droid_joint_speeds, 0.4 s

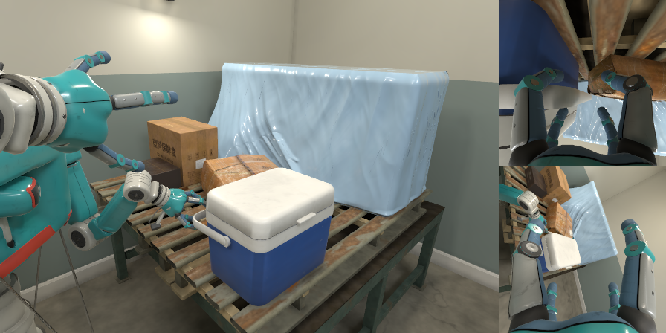R joints 66 44 6 99 111 -83 55, 464 -171 671, 13 97 -19, 95 -6 31, 126, tips 0 -73 123, 72 0 123, 0 72 123, -72 0 123. L joints 14 -2 -14 130 -38 -97 -9, 464 277 277, 68 41 -60, -73 30 -62, 72, tips 0 42 123, 43 0 123, 0 -42 123, -42 0 123. Torso joints 315. Camera 647 -562 748, -3 94 -35, 100 4 2

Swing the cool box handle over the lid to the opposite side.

[0.00, 0.00, 0.00, 0.00, 0.00, 0.00, 0.00, 0.00, 0.000, 0.000, 0.000, 0.000, 0.000, 0.000, 0.000, 0.000, 0.000, 0.000, 0.000, 0.000, 0.56, -0.18, 0.30, 0.11, -0.09, -0.44, -1.06, 0.43, 0.000, 0.000, 0.000, 0.000, 0.000, 0.000, 0.000, 0.000, 0.000, 0.000, 0.000, 0.000, -0.001]
